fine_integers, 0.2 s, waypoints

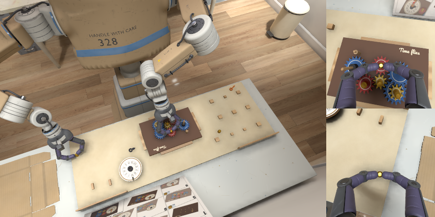R 405 -351 845, 48 13 -86, 26 -97 0, 8, tips 0 -14 130, 0 11 131. L 451 73 870, 49 9 -86, 19 -98 0, 8, tips 0 13 130, 0 -11 131. Base. Camera 700 -41 1651, -42 13 -90, 34 94 -2
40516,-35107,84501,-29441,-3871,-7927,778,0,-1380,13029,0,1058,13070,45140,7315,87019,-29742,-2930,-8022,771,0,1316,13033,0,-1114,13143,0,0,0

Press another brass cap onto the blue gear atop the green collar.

40722,-33526,86548,-29336,-4209,-7887,0,0,-985,12817,0,456,12769,45172,7272,86980,-29743,-2940,-8031,957,0,1566,13034,0,-1365,13144,19,18,0
